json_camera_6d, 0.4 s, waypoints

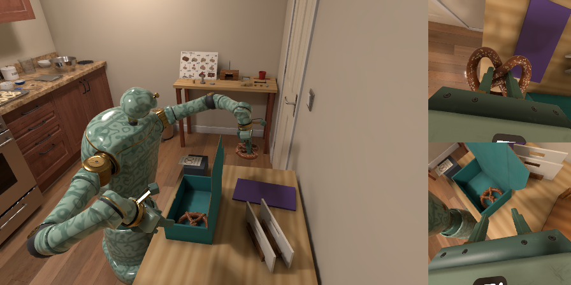R -154 232 753, 43 35 83, 77 34 -54, 50. L 179 35 1240, 21 86 46, -23 50 -83, 27. Base. Camera 842, -1 -85 -53
{"right": {"position": [-0.154, 0.232, 0.753], "rotation": [0.473, -0.872, 0.126, 0.769, 0.339, -0.541], "gripper": 0.050}, "left": {"position": [0.179, 0.035, 1.240], "rotation": [0.951, -0.072, -0.302, -0.226, 0.504, -0.833], "gripper": 0.027}, "base": [0.000, 0.000, 0.000]}

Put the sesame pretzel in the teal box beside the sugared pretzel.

{"right": {"position": [-0.154, 0.232, 0.753], "rotation": [0.473, -0.872, 0.127, 0.769, 0.339, -0.542], "gripper": 0.050}, "left": {"position": [0.090, 0.010, 1.278], "rotation": [0.832, 0.081, -0.549, -0.522, 0.447, -0.726], "gripper": 0.025}, "base": [0.000, 0.000, 0.000]}
